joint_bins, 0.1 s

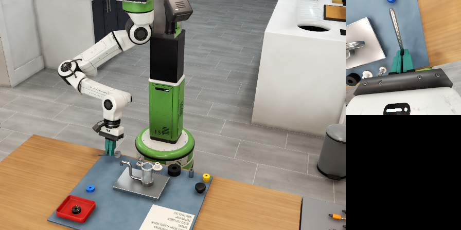R joints 57 65 -114 127 43 -87 -95, 754 36 92, 22 -3 -98, -13 -99 0, 7. Torso joints 560. Base. Camera 1951 704 1078, -82 -27 -51, -32 95 2

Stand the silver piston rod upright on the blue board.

132 126 117 131 98 127 138 0 128 128 128 128
